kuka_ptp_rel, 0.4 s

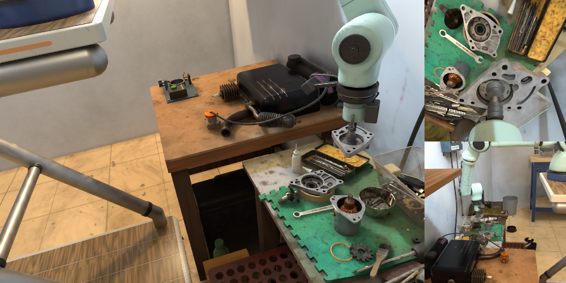R joints -3 84 -26 80 58 30 -13, 765 -243 665, 0 0 -100, 66 75 -1, 0. Camera 415 -695 1037, 13 83 -54, 96 -24 -14

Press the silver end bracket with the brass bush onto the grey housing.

PTP_REL {A1 2.61, A2 0.09, A3 -1.59, A4 2.07, A5 4.67, A6 0.32, A7 8.23}
